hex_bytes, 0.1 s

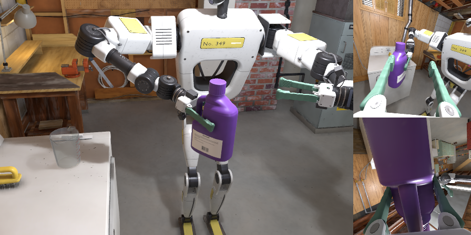R 160 529 992, 76 25 -59, 61 -1 79, 98. L 365 401 994, -93 0 36, 36 0 93, 100. Camera 837, 1 46 89, 100 -2 0

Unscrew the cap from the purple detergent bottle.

7FE8DF8717E37FB7F949D80080080080080080031B
